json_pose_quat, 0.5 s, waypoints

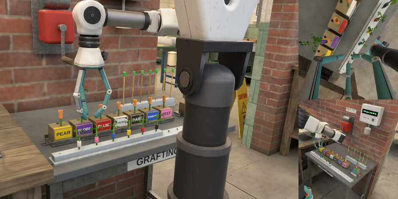R 359 143 117, 1 0 -100, -99 -12 -1, 28, tips 0 -21 199, 18 10 200, -18 11 200. Camera -446 414 401, 83 -49 -27, -50 -86 5
{"arm": {"position": [0.359, 0.143, 0.117], "rotation": [0.003, -0.747, 0.665, -0.001], "gripper": 0.028, "thumb": [0.000, -0.021, 0.199], "index": [0.018, 0.010, 0.200], "middle": [-0.018, 0.011, 0.200]}}

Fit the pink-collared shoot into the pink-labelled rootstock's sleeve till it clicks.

{"arm": {"position": [0.333, 0.128, 0.069], "rotation": [0.000, -0.747, 0.665, 0.000], "gripper": 0.029, "middle": [-0.018, 0.010, 0.200]}}
